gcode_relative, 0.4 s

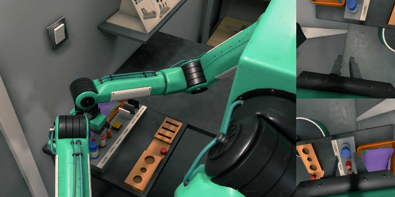R 564 26 125, 0 -1 -100, 100 1 0, 42. L 535 178 175, 26 -1 -96, -96 1 -26, 20. Base. Camera 102 526 947, 33 -64 -69, -88 -47 2

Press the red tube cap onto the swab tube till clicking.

T1 G91 G1 X-73.8 Y-47.3 Z-7.9 A-0.1 B0.2 C-2.4 S39.0
T2 G91 G1 X-0.4 Y-0.3 Z0.3
